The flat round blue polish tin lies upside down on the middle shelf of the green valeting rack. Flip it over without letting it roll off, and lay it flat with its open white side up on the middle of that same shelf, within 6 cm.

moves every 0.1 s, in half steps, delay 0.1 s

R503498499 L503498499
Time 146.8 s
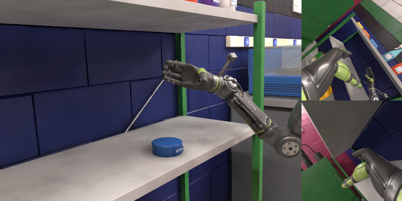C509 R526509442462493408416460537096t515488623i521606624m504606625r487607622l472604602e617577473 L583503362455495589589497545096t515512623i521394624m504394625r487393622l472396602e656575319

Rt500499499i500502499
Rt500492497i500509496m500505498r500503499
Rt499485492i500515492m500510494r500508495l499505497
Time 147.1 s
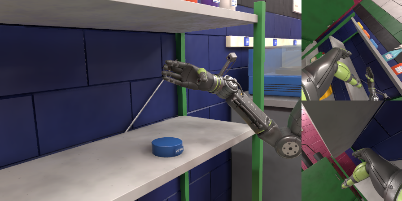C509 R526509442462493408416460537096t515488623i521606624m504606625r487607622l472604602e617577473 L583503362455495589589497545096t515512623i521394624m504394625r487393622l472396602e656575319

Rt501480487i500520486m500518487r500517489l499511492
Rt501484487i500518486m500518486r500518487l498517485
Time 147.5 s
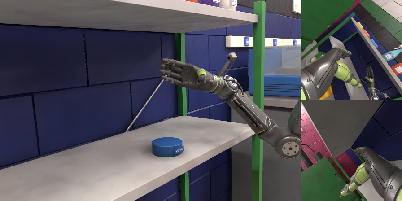C509 R526509442462493408416460537096t516469612i521625613m504624613r487623611l471616594e617577473 L583503362455495589589497545096t515512623i521394624m504394625r487393622l472396602e656575319

Rr500505496l499504495
Rt500501500i500498501m500499501r500501499l500501498
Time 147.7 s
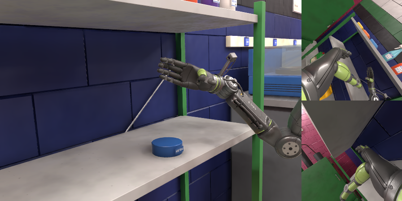C509 R526509442462493408416460537096t515464607i521629608m504629609r487627607l470622587e617577473 L583503362455495589589497545096t515512623i521394624m504394625r487393622l472396602e656575319

R499508493503500499500t500505505i500494505m500495505r500495504l502495505
R496528482505502494500r500495504l502495505
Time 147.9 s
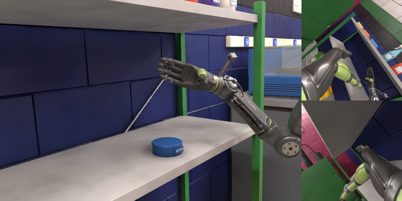C509 R526509442462493408416460537096t515464607i521629607m504629609r487630605l470622587e618577473 L583503362455495589589497545096t515512623i521394624m504394625r487393622l472396602e656575319

R491552473511504488500t500504504i500495504m500495504r500496504
R485574468517506484500t500504502i500495504m500495504r500496504
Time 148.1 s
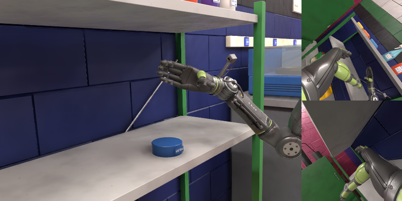C509 R525513440462496408416461537096t515468611i521625611m504626613r487626609l472616593e618578472 L583503362455495589589497545096t515512623i521394624m504394625r487393622l472396602e656575319

R481586470522508480500t500503502m500496503r500496503l499502498e517510484
R478588482525510477500t500503502r500497502e511508483
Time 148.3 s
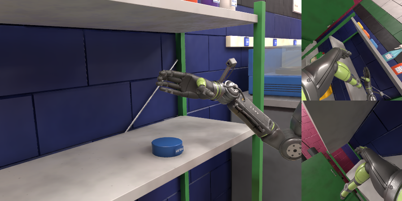C509 R523521437460504409414464536096t515469612i521622613m504623615r487624611l472615594e621579472 L583503362455495589589497545096t515512623i521394624m504394625r487393622l472396602e656575319

R479578498526510475500t500502502i500499501
R479568514527510473500t500499499i500499501m500499501
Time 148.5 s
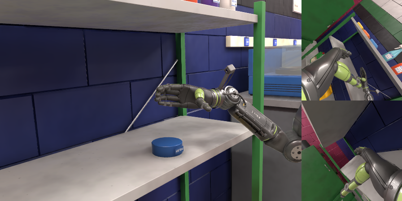C509 R521531435457516411412468537096t515472614i521620615m504621616r487621612l472615594e622580470 L583503362455495589589497545096t515512623i521394624m504394625r487393622l472396602e656575319

R479556528527510473500t500503501i500496502m500498501
R481546537526510475500t500501501i500499500m501500500
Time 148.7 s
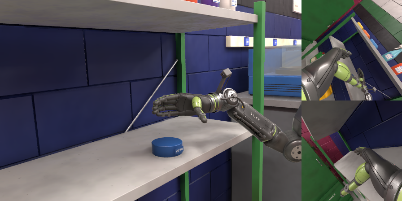C509 R518540436456529415411474537096t515472614i521620615m504620617r487621613l472615594e621580471 L583503362455495589589497545096t515512623i521394624m504394625r487393622l472396602e656575319

R484536546526510475500i500501499m500501499e478484527
R487530552526510475500e474480529
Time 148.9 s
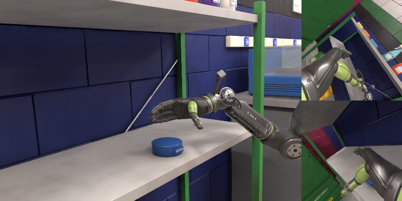C509 R516546440457541420410479538096t515474615i521617616m504619617r487621613l472615594e620578474 L583503362455495589589497545096t515512623i521394624m504394625r487393622l472396602e656575319

R488524555527510473500e471476535
R491518554527510473500t500500499e468472537
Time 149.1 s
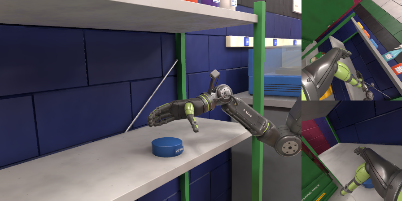C509 R514550446458553426410484539096t515474615i521619615m504621616r487621613l472615594e617576477 L583503362455495589589497545096t515512623i521394624m504394625r487393622l472396602e656575319

R494512546525508477500e471472535
R497506537521506481500e475476528
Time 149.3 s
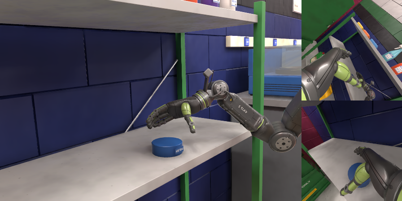C509 R513553452462564433410489542096t515474615i521619615m504621616r487621613l472615594e613573481 L583503362455495589589497545096t515512623i521394624m504394625r487393622l472396602e656575319

R498504526516506486500
R501502516512504490500
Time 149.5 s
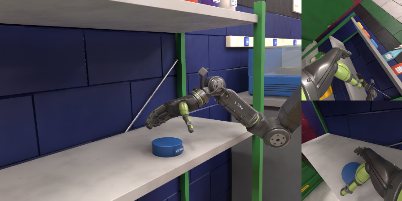C509 R512554457465571439410493543096t515474615i521620615m504621616r487621613l472615594e611570484 L583503362455495589589497545096t515512623i521394624m504394625r487393622l472396602e656575319

R503500508507502495500
hold
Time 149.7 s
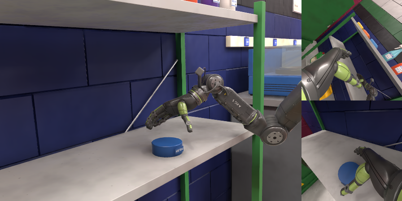C509 R512555459467575443410494544096t515474615i521620615m504621616r487621613l472615594e609569485 L583503362455495589589497545096t515512623i521394624m504394625r487393622l472396602e656575319

hold
R502496496500500500500
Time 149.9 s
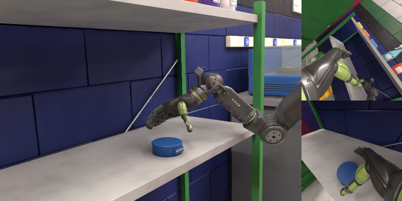C509 R512555459468576444411495545096t515474615i521620615m504621616r487621613l472615594e609568486 L583503362455495589589497545096t515512623i521394624m504394625r487393622l472396602e656575319

hold
R501502494t500503502i500496503m500495503r500495503l500498502
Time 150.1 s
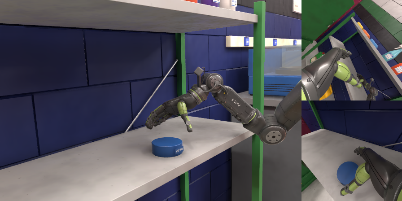C509 R512555459468576444411495545096t515474615i521620615m504621616r487621613l472615594e609568486 L583503362455495589589497545096t515512623i521394624m504394625r487393622l472396602e656575319

R496518478t500505503
R490532462t500504503i500498502m500498502r500496503
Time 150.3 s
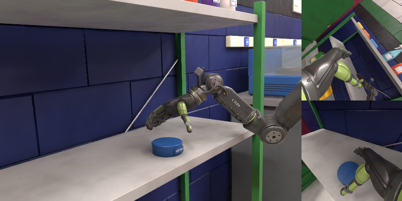C509 R512556458468576444411495545096t515475616i521618617m504618618r488618614l472614595e609568485 L583503362455495589589497545096t515512623i521394624m504394625r487393622l472396602e656575319

R490540466t500505503i500498501
R496540478t500499500m500499501e513516478
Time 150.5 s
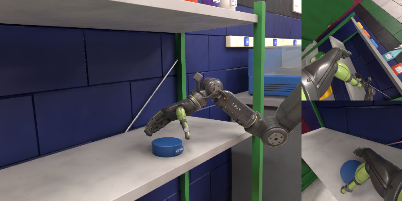C509 R510560454468577444411495544096t515478618i521616618m504617619r488616616l472613596e609570483 L583503362455495589589497545096t515512623i521394624m504394625r487393622l472396602e656575319

R500532491t500501500i500498501
R502520496t500506501i500495502m500496501
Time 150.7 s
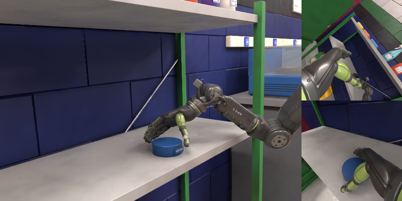C509 R510565452468577444411495544096t515479618i521615618m504616619r488616616l472613596e610571481 L583503362455495589589497545096t515512623i521394624m504394625r487393622l472396602e656575319

R503508499t500499499i500500501m500499500
Rt500498499
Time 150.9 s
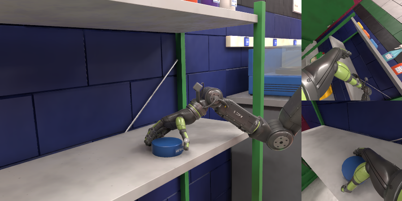C509 R510567452468577444411495545096t515482619i521612620m504614620r488616616l472613596e612572480 L583503362455495589589497545096t515512623i521394624m504394625r487393622l472396602e656575319

Ri500502499
Rt501499500m500501500
Rt500499500
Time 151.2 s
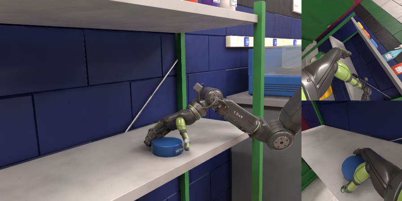C509 R510567452468577444411495545096t515479618i521614619m504615620r488616616l472613596e612572480 L583503362455495589589497545096t515512623i521394624m504394625r487393622l472396602e656575319

hold
R503494499
hold
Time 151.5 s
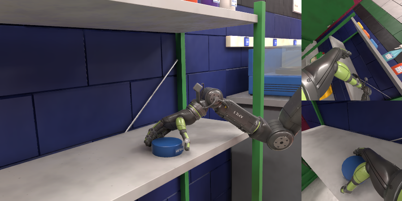C509 R510567452468577444411495545096t515479618i521615619m504615620r488616616l472613596e612572480 L583503362455495589589497545096t515512623i521394624m504394625r487393622l472396602e656575319

hold
R503496499
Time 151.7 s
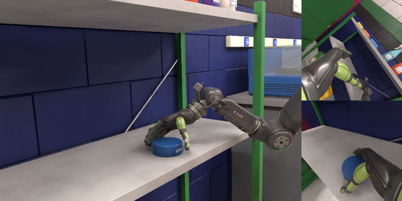C509 R510567452468577444411495545096t515478618i521615619m504616620r488616616l472613596e612572480 L583503362455495589589497545096t515512623i521394624m504394625r487393622l472396602e656575319

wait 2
Rt499500501m500490503r500488504
Rt500511505m500488503r499488504
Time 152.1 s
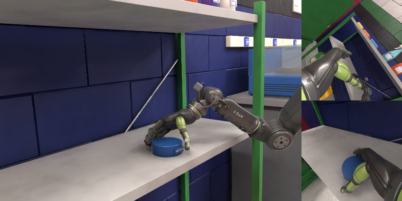C509 R510567452468577444411495545096t515478618i521615619m504615620r488615617l472613596e612572480 L583503362455495589589497545096t515512623i521394624m504394625r487393622l472396602e656575319

Rt501511505m499489503r497487503
Rt502511504m497495503r495487502
